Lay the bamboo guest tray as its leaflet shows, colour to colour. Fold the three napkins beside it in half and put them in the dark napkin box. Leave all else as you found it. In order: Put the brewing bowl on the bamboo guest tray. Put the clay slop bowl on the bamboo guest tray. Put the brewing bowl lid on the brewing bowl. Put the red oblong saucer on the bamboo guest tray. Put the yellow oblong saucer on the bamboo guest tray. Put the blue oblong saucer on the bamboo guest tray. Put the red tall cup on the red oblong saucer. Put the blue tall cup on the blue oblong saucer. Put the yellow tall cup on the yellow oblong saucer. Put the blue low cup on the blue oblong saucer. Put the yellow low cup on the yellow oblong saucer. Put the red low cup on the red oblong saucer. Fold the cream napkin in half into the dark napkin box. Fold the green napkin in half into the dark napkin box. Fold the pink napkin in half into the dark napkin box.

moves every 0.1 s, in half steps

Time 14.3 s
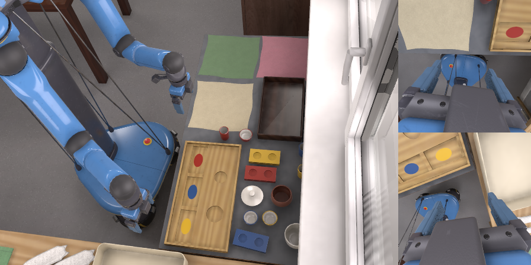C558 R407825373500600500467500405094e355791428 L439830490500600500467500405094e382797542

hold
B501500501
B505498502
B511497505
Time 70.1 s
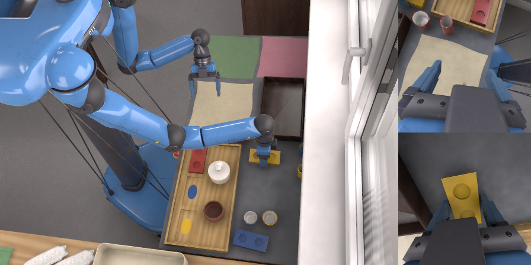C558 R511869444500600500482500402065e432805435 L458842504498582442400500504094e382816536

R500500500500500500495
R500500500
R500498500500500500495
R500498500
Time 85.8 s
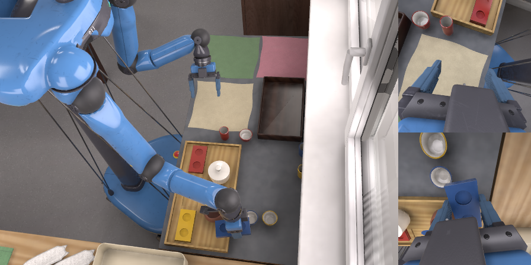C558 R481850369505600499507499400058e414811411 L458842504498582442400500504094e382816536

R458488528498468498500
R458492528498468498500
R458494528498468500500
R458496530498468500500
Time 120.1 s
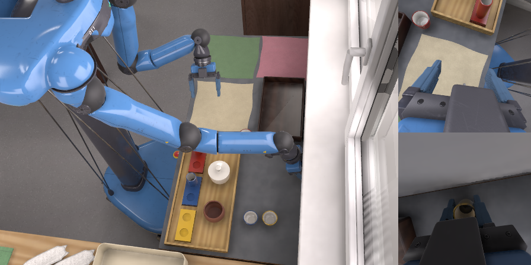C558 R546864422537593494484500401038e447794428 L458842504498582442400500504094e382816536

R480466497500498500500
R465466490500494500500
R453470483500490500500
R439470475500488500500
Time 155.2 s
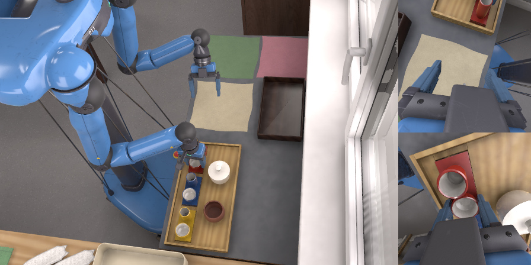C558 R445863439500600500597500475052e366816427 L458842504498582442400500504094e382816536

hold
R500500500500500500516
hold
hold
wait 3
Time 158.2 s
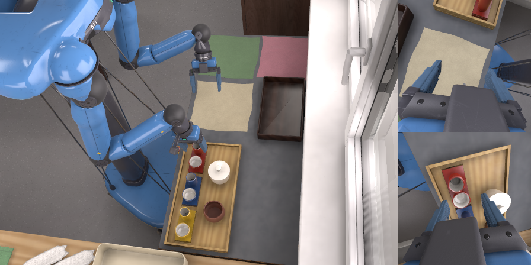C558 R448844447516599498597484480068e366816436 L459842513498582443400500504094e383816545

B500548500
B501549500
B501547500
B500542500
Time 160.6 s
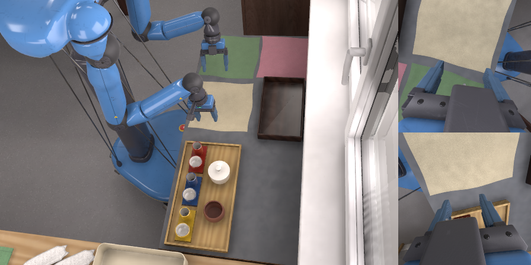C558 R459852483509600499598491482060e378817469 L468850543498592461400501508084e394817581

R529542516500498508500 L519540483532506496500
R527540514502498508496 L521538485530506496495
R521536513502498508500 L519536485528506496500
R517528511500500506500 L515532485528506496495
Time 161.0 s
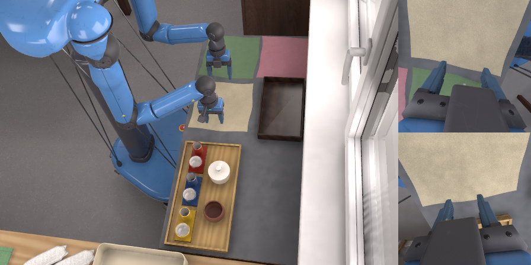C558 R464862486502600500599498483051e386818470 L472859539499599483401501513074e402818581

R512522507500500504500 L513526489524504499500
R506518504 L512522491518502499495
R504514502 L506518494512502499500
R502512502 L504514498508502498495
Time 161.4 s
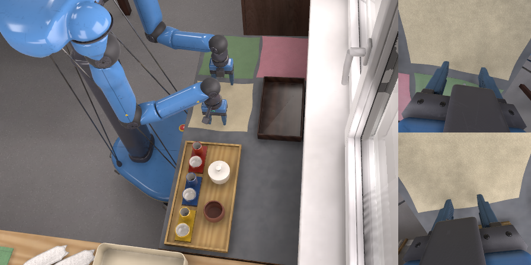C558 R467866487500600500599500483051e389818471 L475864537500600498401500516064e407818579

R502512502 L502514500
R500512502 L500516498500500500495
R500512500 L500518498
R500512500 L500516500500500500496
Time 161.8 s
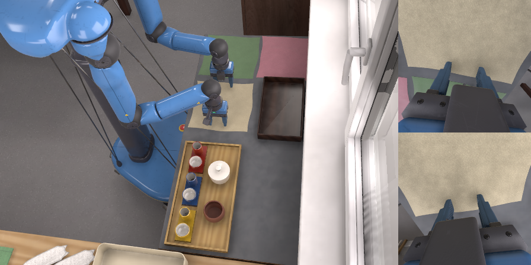C558 R467869487500600500599500483051e389818471 L475868537500600500401500516054e407818579

R500510500 L500514500
R500508500 L500512500
hold
hold
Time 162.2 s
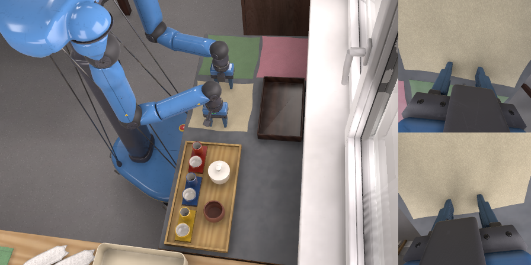C558 R467871487501600500599499483051e389818471 L475871537500600500401500516050e407818579

hold
R500502500 L500502500
R500504500 L500504500
R500502500500500500497
R500502500500500500496
R500502500500500500509
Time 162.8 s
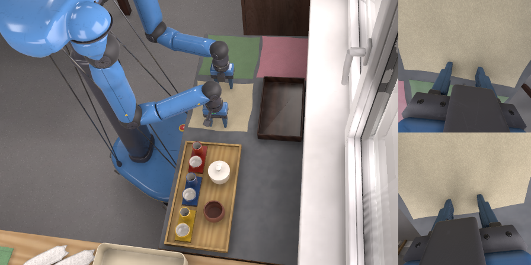C558 R467871487500600500599500483051e389818471 L475871537500600500401500516050e407818579

hold
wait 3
R500502500500500500495 L500502500500500500495
hold
hold
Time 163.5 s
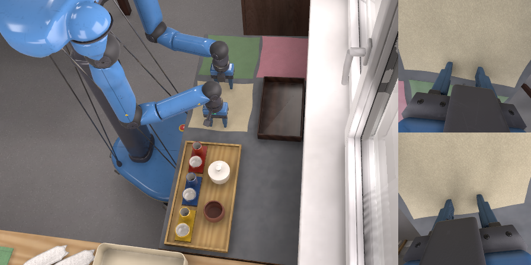C558 R467871487500600500599500483050e389818471 L475871537500600500401500516050e407818579

hold
R500502500500500500495
L500502500500500500497
hold
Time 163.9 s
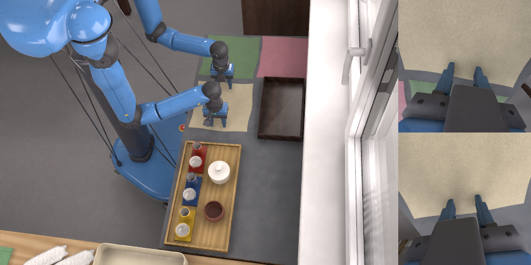C558 R467871487500600500599500483043e389818471 L475871537500600500401500516042e407818579

hold
R500502500500500500495 L500502500500500500495
hold
hold
hold
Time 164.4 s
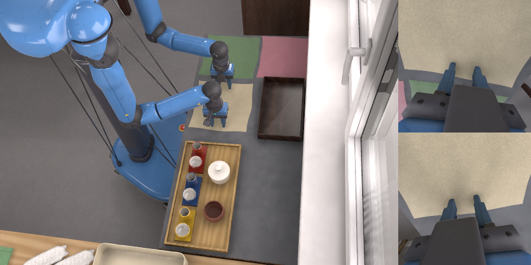C558 R467871487500600500599500483038e389818471 L475871537500600500401500516038e407818579

R500502500500500500495 L500502500500500500495
hold
R500502500500500500497 L500502500500500500497
hold
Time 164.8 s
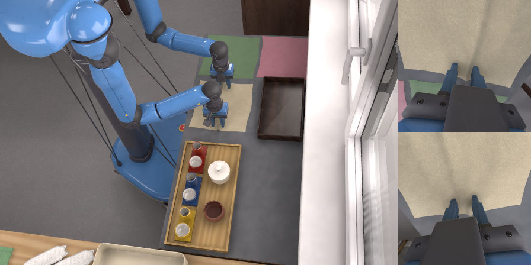C558 R467871487500600500599500483031e389818471 L475871537500600500401500516030e407818579

hold
hold
R500502500500498500495 L500502500498500500495
hold
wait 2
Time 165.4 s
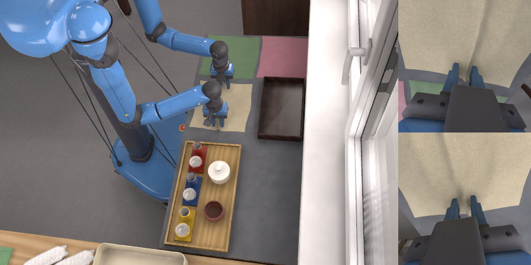C558 R467871487500600500599500484026e389818471 L475871537500600499401500516025e407818579

R500502500500500500495 L502504500500500500495
hold
R500502500500500500497 L500502500500500500497
hold
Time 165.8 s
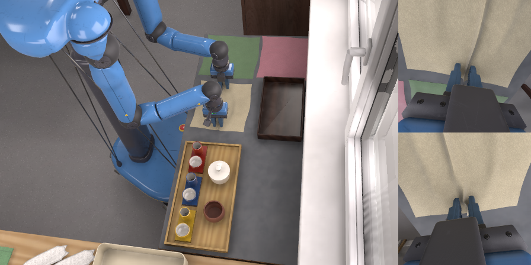C558 R467871487500600500599500484019e389818471 L475871537500600500401500516018e407818579

R500502500500500500495 L500504500500500500495
hold
hold
hold
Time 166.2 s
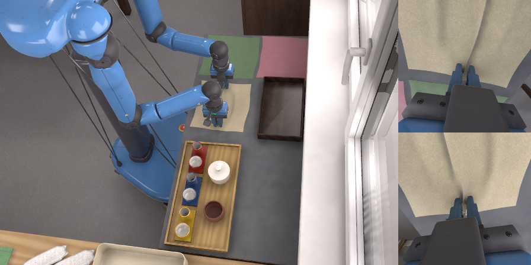C558 R467871487500600500599500484014e389818471 L475871537500600500401500516014e407818579

R500502500500500500496 L500502500500500500496
hold
R500502500500502500497 L502504500500500500497
hold
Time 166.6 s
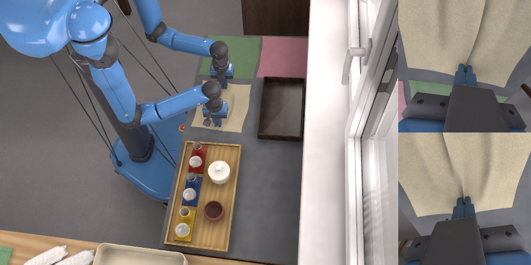C558 R467871488501600500599499483004e389818471 L475871537500600500401500516004e407818579

R500502498500500500504 L502502500500500500504
hold
R500502500500500502497 L502504500500500500497
R500502500500500502497 L502502500500500500497
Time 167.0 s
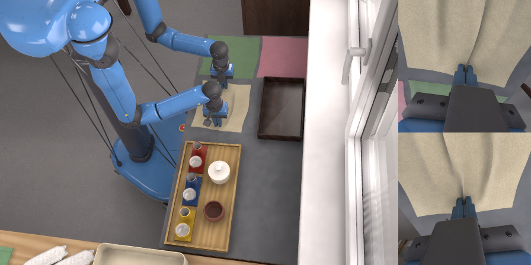C558 R467871487500600500599500484006e389818471 L475871537500600500401500516006e407818579

hold
hold
hold
hold
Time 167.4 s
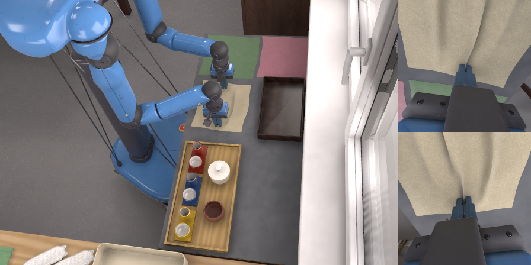C558 R467871487500600500599500484006e389818471 L475871537500600500401500516002e408818579

hold
hold
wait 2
R500496500 L502498500
R500490500 L502490500
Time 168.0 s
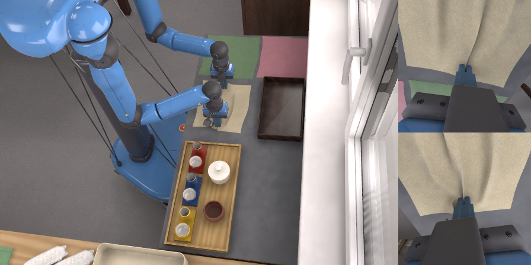C558 R467870487500600500599500484002e389818471 L475870537500600500401500516002e408818579

R500480500 L500478500
R500470500 L498470500
R500468500500500498500 L498470500500500498500
R498470500500500494500 L500470500500500494500
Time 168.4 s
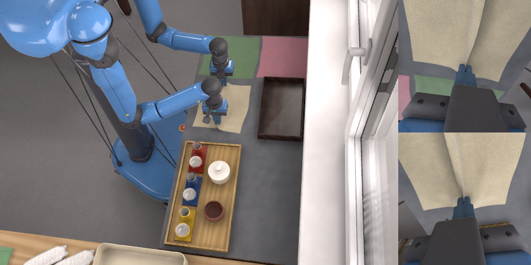C558 R467865487501600500599499484002e389818471 L475865537501600500401501516002e408818579

R498472500499500488500 L500470500497500488500
R500470500497500484500 L500470500497500484500
R502462498497500478500 L500464502497500478500
R502456500497500474500 L500458500497502474500
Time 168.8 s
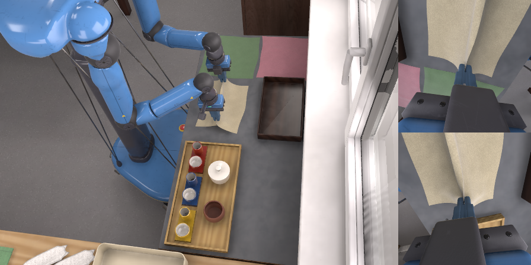C558 R467857487513599498598487484002e384818469 L475858537513599498402513515002e403818582

R500454500494500470500 L500454500496500470500
R500452500494500468500 L502452500496500470500
R500452500496500470500 L502450500496500470500
R502452500496500470500 L502452500494500470500
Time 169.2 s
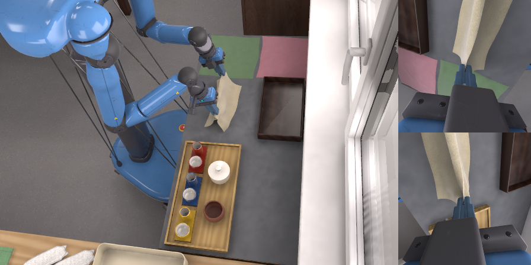C558 R467847487535594494592465485002e375816465 L475847537535594495408535515002e396817588

R506456498496500472500 L506456500494500472500
R512462497497500476500 L512462497497500474500
R520468495497500482500 L520468497497500480500
R528470494497500486500 L528470494497500488500
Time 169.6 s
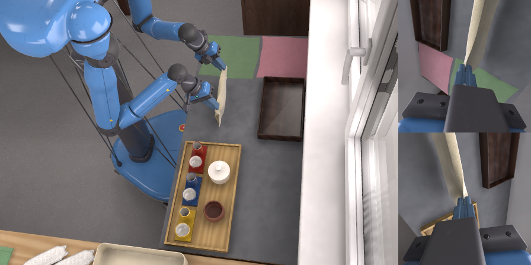C558 R469838487551585492584448486002e370815462 L478838536552585491416552514002e393816593

R536472492497500490500 L538472492499500490500
R541476490500500492500 L542476492500500492500
R541482490500500494500 L542482492500500494500
R538484492498500496500 L538484492500500496500
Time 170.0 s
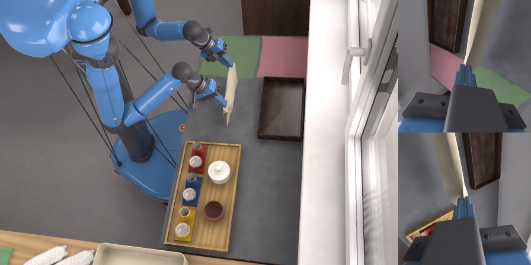C558 R478833485557582491581443487002e376817466 L486833534557582490419557513002e398817587

R528488494498502496500 L526488495500500496500
R516492495 L514492497
R506496498500500498500 L506496500
L502498500
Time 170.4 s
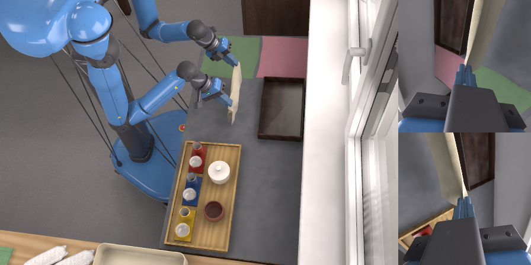C558 R482831484558581490580441487002e379817467 L490831533558581490420559513002e401818585

R498500500
hold
hold
hold
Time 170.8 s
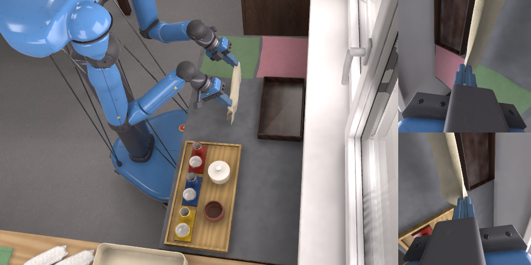C558 R482831484558581490580441487002e379817467 L490831533558581490420559513002e401818585

hold
hold
hold
hold
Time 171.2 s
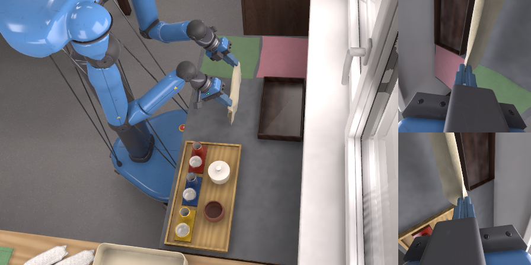C558 R482831484558581490580441487002e379817467 L490831533558581490420559513002e401818585

hold
hold
hold
hold
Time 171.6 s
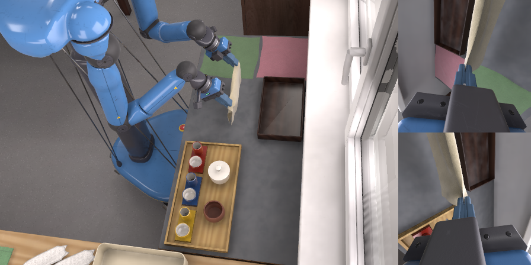C558 R482831484558581490580441487002e379817467 L490831533558581490420559513002e401818585

hold
hold
hold
hold
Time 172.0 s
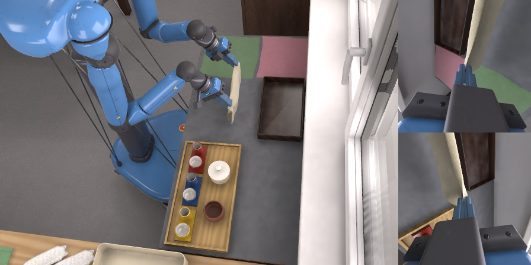C558 R482831484558581490580441487002e379817467 L490831533558581490420559513002e401818585

hold
hold
hold
R504500500 L504500500
R510500497 L510500499
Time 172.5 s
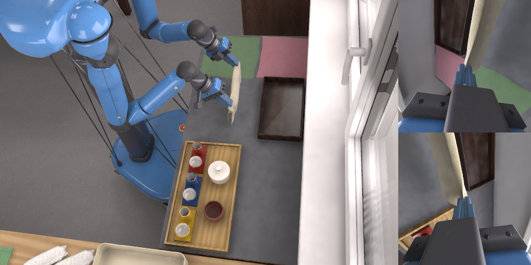C558 R483831484558581490580441487002e379817467 L491831533558581490420559513002e401818584

R520498497 L518498497500500498500
R528498494500500498500 L528498494
R538498492500500496500 L538498494500500496500
R546498491500500496500 L546498491500500496500
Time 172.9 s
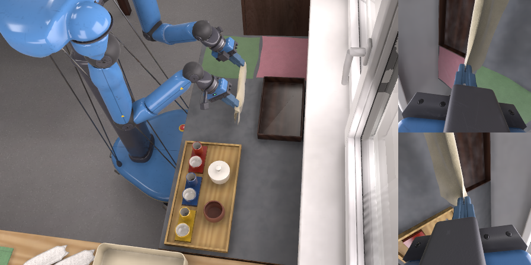C558 R490831482560580490579440487002e384818469 L498831532560580490421560513002e404818581

R555496489500500496500 L555496489500500496500
R563496488498500494500 L563496488500500494500
R565496488498500494500 L565496488498500494500
R565496488500500494500 L565496488498498494500
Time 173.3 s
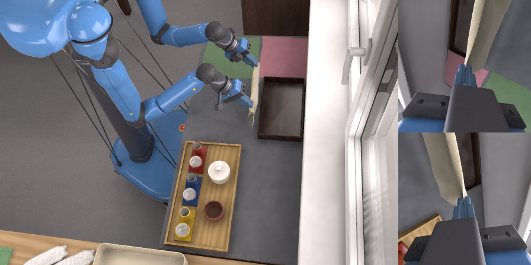C558 R504830480562577490576437488002e394818472 L512830529562577489424563512002e413818575

R565496488500500494500 L565496488500500494500
R563498488500500494500 L565498488500500494500
R561500488 L561500488
R557502489498500496500 L556504491500500496500
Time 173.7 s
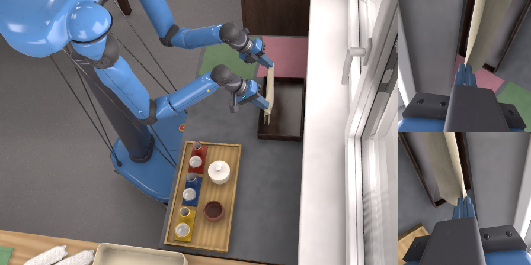C558 R518830477565575490574434488002e406817473 L526830526565575489426566512002e423817570

R550504491498500496500 L550504493500500494500
R542506494500500496500 L542506494
R538508494500500496500 L538508494500500496500
R538508494500500496500 L538510494
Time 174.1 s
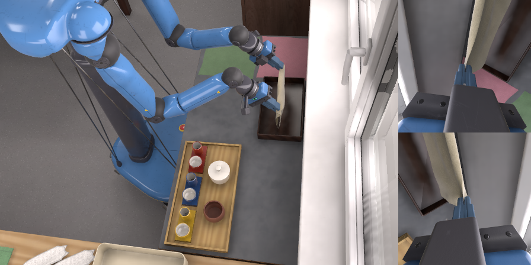C558 R528832475567574489573432488002e413816474 L536832524567573489428568512002e429815567

R540512494 L540510494500500498500
R540512494500500496500 L540512494500500498500
R538514494 L538514496500500496500
R538514494 L538514496
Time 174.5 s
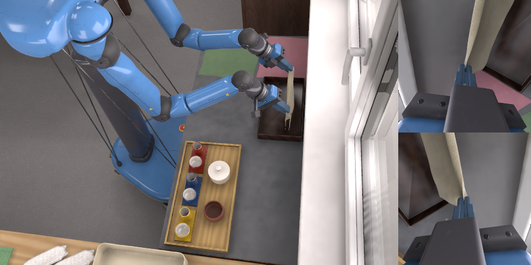C558 R537835474568572489571431488002e419814474 L545835523568572489429569512002e435813565

R538514494500500498500 L536514494498500498500
R536512494500500496500 L536512494498500498500
R532510494 L532512496500500498500
R526510495 L528510496
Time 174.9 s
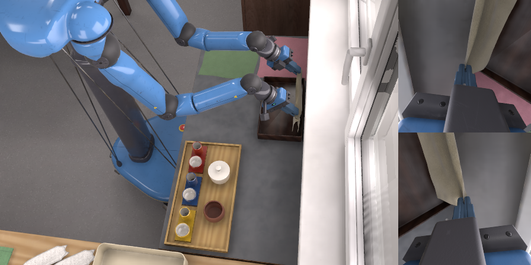C558 R545838472569571489570430488002e425812474 L553838522569571489430570511002e441811563

R518506497500500498500 L518506497500500498500
R510504499 L510502499
R504500500 L504500500
hold
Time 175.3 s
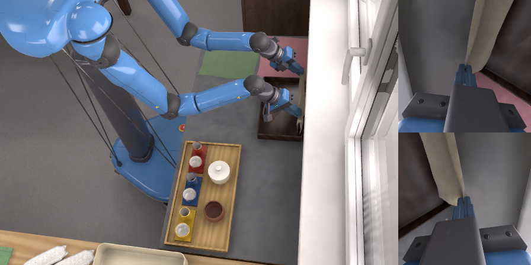C558 R547839472570571489570429488002e427811474 L555839521570571488430571511002e443810562

L500500500
hold
R500500500
hold
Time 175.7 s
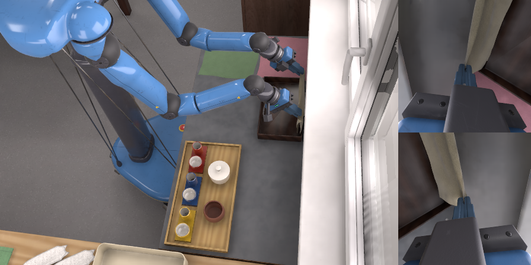C558 R547839472570571489570429488002e427811474 L555839521570571488430571511002e443810562

hold
hold
hold
hold
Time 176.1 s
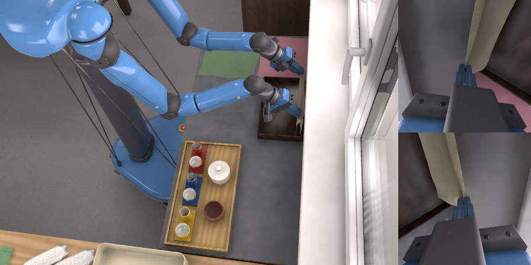C558 R547839472570571489570429488002e427811474 L555839521570571488430571511002e443810562

hold
hold
hold
hold
R496504500 L496502500
